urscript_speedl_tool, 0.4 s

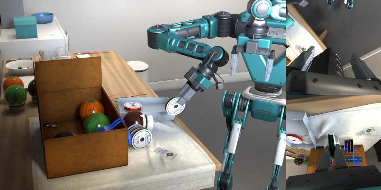R 144 523 1183, -63 77 -13, 34 13 -93, 13. L 345 374 1055, 0 100 0, 89 0 -45, 94. Camera 653, 1 39 92, 100 -1 0

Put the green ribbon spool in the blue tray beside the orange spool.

speedl(in_tool([-0.012, -0.093, 0.019, 0.12, 0.03, -0.69]), a=5) # right
rq_move(227) # right
speedl(in_tool([0.000, 0.000, 0.000, 0.00, 0.00, 0.00]), a=5) # left
rq_move(0) # left
